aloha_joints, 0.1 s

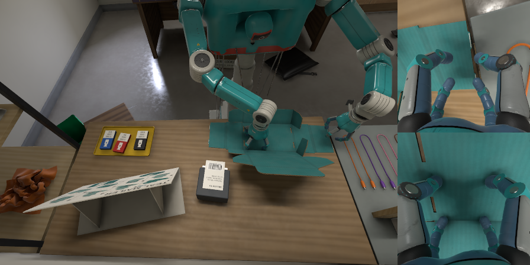R joints 73 10 -78 54 77 -76 17, 504 -14 15, 0 1 -100, 75 66 0, 80, tips 0 -47 123, 47 0 123, 0 47 123, -47 0 123. L joints 43 45 -37 79 69 -93 -32, 496 313 46, -7 -15 -99, -49 87 -10, 45, tips 0 29 124, 29 0 123, 0 -29 123, -29 0 123. Torso joints 477. Base. Camera 935 -213 810, -52 -6 -85, 0 100 -7
[0.755, 0.786, -0.645, 1.381, 1.209, -1.625, -0.555, 0.35, 0.000, 0.029, 0.124, 0.029, 0.000, 0.123, 0.000, -0.029, 0.123, -0.029, 0.000, 0.123, 1.280, 0.172, -1.365, 0.940, 1.343, -1.322, 0.302, 0.64, 0.000, -0.047, 0.123, 0.047, 0.000, 0.123, 0.000, 0.047, 0.123, -0.047, 0.000, 0.123, 0.477, 0.000, 0.000, 0.000]

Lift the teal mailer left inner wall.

[0.739, 0.775, -0.655, 1.331, 1.190, -1.603, -0.554, 0.35, 0.000, 0.030, 0.124, 0.028, 0.000, 0.123, 0.000, -0.029, 0.123, -0.028, 0.000, 0.123, 1.269, 0.157, -1.373, 0.914, 1.342, -1.314, 0.288, 0.62, 0.000, -0.047, 0.124, 0.046, 0.000, 0.124, 0.000, 0.045, 0.123, -0.044, 0.000, 0.124, 0.476, 0.000, 0.000, 0.000]
